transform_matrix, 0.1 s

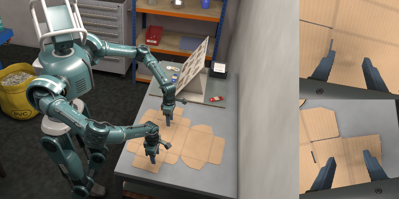R 522 -134 46, 13 8 -99, -6 -99 -9, 52. L 546 138 50, 12 -11 -99, -9 -99 10, 52. Base. Camera 673 -1051 1174, -16 76 -63, 97 23 3
right matrix: 0.989 -0.064 0.134 0.522 -0.076 -0.994 0.079 -0.134 0.129 -0.088 -0.988 0.046; gripper: 0.052
left matrix: 0.989 -0.086 0.123 0.546 -0.072 -0.991 -0.113 0.138 0.131 0.103 -0.986 0.050; gripper: 0.052
base: 0.000 0.000 0.000

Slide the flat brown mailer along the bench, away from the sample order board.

right matrix: 0.979 -0.086 0.182 0.558 -0.105 -0.990 0.099 -0.116 0.172 -0.116 -0.978 0.046
left matrix: 0.978 -0.127 0.166 0.588 -0.103 -0.984 -0.144 0.187 0.181 0.124 -0.976 0.049
